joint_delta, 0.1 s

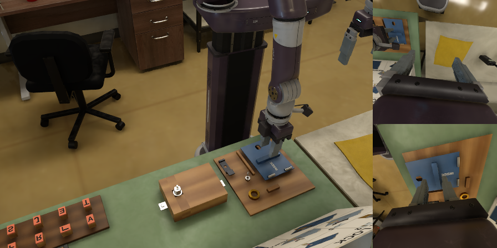R joints -5 54 29 85 -2 13 90, 438 -155 70, -2 -1 -100, 99 12 -2, 36. L joints -17 23 6 113 0 38 17, 410 86 324, 0 0 -100, 0 100 0, 94. Torso joints 888. Base. Camera 1000 -579 818, -69 20 -70, 30 95 -2

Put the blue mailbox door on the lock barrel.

R500502499498500500500500 B500500500
